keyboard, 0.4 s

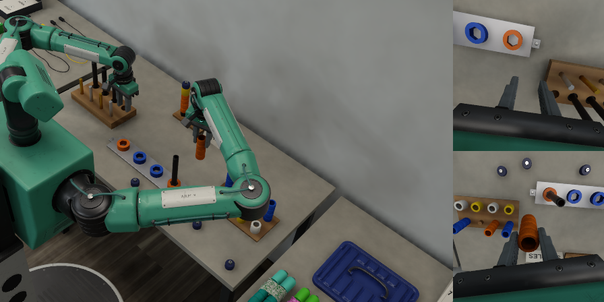R 61 1210 1238, 1 100 0, -90 1 44, 31. L -226 1320 1503, 0 100 0, -75 0 66, 33. Base. Camera 1477, 8 71 70, 99 -12 0

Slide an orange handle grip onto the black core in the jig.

R> a62 r1 w16 q4 x6 L> a50 f20 w59
